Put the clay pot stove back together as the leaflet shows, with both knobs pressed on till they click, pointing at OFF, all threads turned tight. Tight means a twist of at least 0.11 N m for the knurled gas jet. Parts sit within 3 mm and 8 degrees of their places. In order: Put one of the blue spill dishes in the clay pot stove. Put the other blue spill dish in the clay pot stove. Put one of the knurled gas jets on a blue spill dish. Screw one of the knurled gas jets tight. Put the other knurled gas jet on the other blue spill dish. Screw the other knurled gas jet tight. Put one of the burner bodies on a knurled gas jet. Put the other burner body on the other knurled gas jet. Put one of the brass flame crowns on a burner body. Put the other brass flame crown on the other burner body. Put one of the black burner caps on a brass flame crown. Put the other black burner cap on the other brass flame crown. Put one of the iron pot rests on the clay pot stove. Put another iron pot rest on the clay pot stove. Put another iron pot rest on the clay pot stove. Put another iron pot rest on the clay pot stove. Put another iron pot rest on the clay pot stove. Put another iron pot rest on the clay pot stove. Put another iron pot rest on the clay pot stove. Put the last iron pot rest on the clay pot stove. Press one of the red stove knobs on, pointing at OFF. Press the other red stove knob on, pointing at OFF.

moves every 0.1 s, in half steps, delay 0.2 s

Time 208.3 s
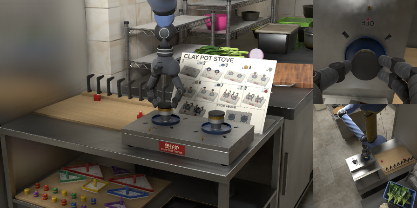C517 R505630683500600500413500550048t500464676i515535678m485535678e482490591

R498494498
R498494498
hold
hold
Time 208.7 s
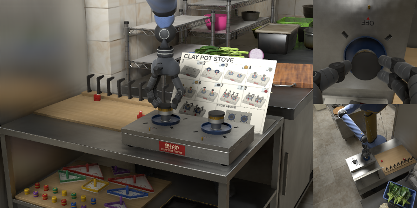C517 R505630683500600500413500550048t500464676i515535678m485535678e482490591

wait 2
R496496497t500518496i500485497m500485497
R496498497t500507499i500494499m500494499
Rt500499500i500501500m500501500
Rt500499500i500502500m500502500
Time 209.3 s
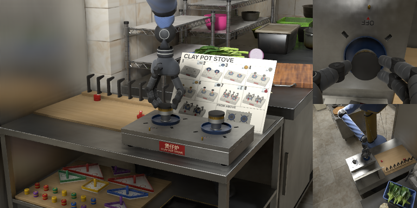C517 R505630683500600500413500550050t500463677i515535678m485536678e482490591

Rt500498500i500503500m500503500
Rt500497500i500504500m500504500
Rt500493500i500507500m500507500
Rm500505500
Rt500496500
hold
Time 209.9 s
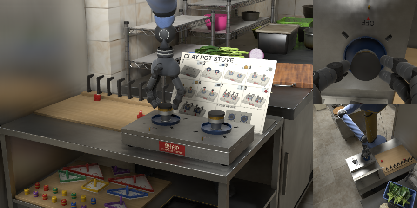C517 R505631683500600500413500550063t500456677i515542678m485542678e482490591

hold
hold
R498476500t500507500i500494500m500494500
R495458505t500512500i500488500m500488500
R487458530t500512500
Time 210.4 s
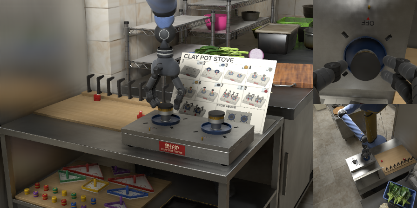C517 R505629683500600500413500550064t500456677i515543678m485542678e482490590

R478468561t500512500i500488500m500488500
R471480597498500500500t500512500i500488500m500488500
R463490620496502497500t500502500i500499500m500499500
R457496629497502493500t500508498i500494499m500494499
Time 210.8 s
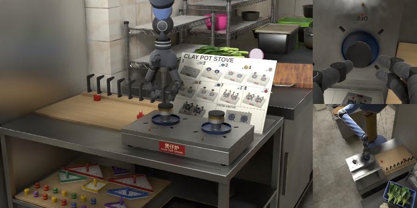C517 R501622696500600500413500549034t500471677i515528678m485528678e482493598

R457498629495502491500t500501500i500499500m500499500
R462496628495502491500t500509498i500493499m500493499
R467496630495502491500t500500501i500498501m500498501e476540638
R477496632495502491500t500503499i500497499m500497499
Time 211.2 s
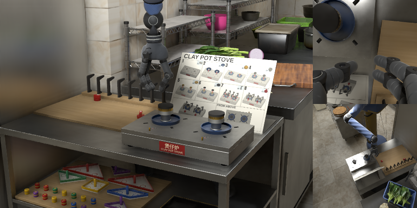C517 R494622721504600497414505551026t500476676i515525678m485524678e481504624

R489494634495502491500t500509497i500493498m500493498
R510500629495502491500t500498500i500499500m500500501
R531500622497502491500i500501501m500502501
R547504603497502491500t500493503e435504640
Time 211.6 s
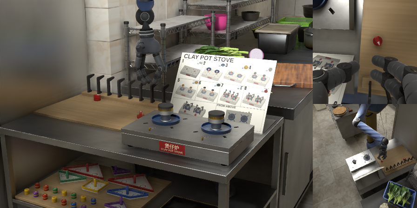C517 R491622749508599493415511552014t500483674i515519676m485519676e472511655

R556506582e435486629
R551512561501500494500e437498603
R538524540
R521530520
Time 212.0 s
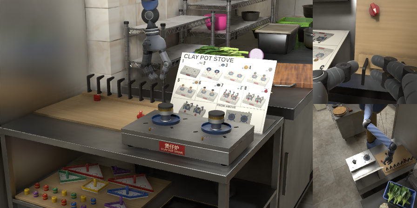C517 R501625771511599491416514553023t500476677i515521678m485522678e459510680

R509526506
R503512496
R499502494
hold
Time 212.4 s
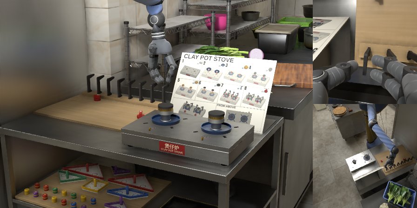C517 R505631776512599491416515553023t500476677i515521678m485522678e454513687

hold
hold
hold
hold
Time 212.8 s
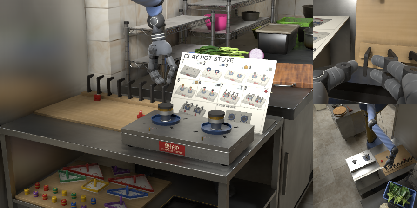C517 R505631776513599491416515553023t500476677i515521678m485522678e455513686

R497496493
hold
hold
hold
R500510500t500506499i500496500m500495500
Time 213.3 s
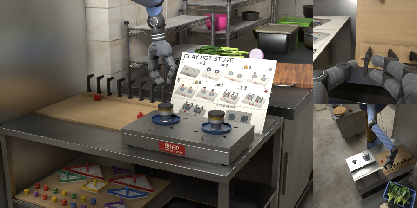C517 R505631775513599491416515553023t500476677i515521678m485522678e455513685

R502524502
R500524500t500506500i500496500
R498516498t500504500i500496500m500495500
Rt500504500i500496500m500495500
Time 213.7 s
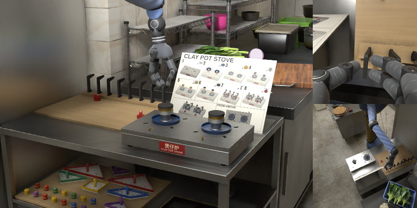C517 R506636776513599491416515553013t500482676i515518678m485518678e453516688

R497498495t500505500i500496500m500495500
Rt500505500i500496500m500495500
Rt500499500i500496500m500499500
Rt500503499i500498499m500497499
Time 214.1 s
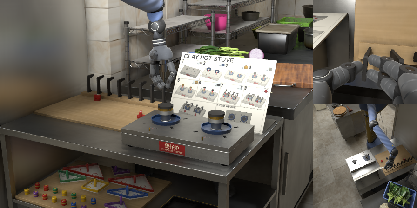C517 R506637776513599491416515553006t500486677i515515678m485514678e452517688

Rt500509496i500494497m500493497
R496494497t500515493i500492496m500490495
R496482497t500514493i500490496m500489495
R495464495500498498500t500514494
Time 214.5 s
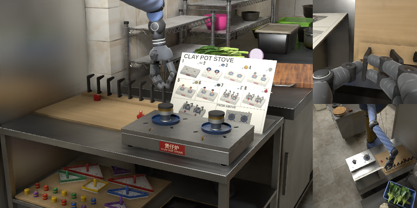C517 R506637776513599491416515553004t500487676i515513678m485513678e452517689

R490436486500496498500m500489496
R480418475500494500500
R463430452498484502500t500512495i500489496
R446450433495474503500
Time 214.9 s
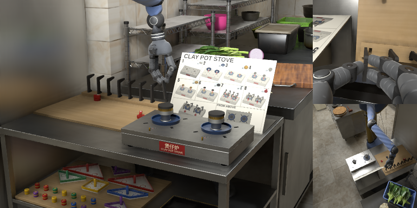C517 R505626774514599492415516550003t500488676i515514678m485513678e459510681

R447472413495466505500e549494410
R458484396494456509500
R486492382494446511500
R522492376494440511500
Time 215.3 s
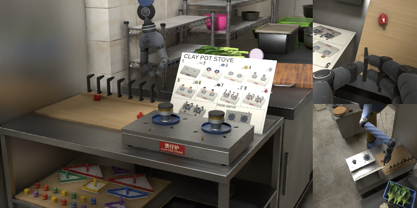C517 R494619753513599493403515522003t500488676i515514678m485513678e471506658

R550492378494434511500
R567492385494428511500
R575492394494428511500
R578492401496428510500
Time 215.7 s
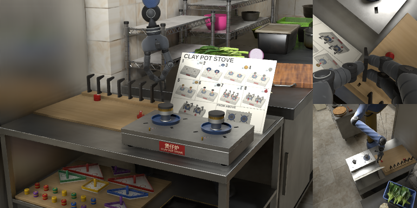C517 R504618731510599495403509478003t500488676i515514678m485513678e479502633

R580492405498428510500
R579490407499428508500
R577490407499430506500
R579490407499430506500
